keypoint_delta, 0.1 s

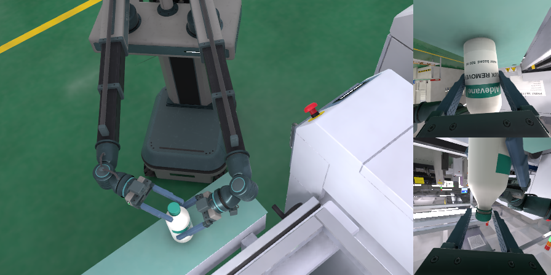R -191 1118 494, 87 -1 -48, 48 0 87, 47. L -197 1234 496, -85 48 -23, 26 0 -97, 69. Camera 2229, -7 84 54, 100 9 0

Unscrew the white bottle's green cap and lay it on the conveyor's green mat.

R513500518464500470485500456 L500501500498499509503499490
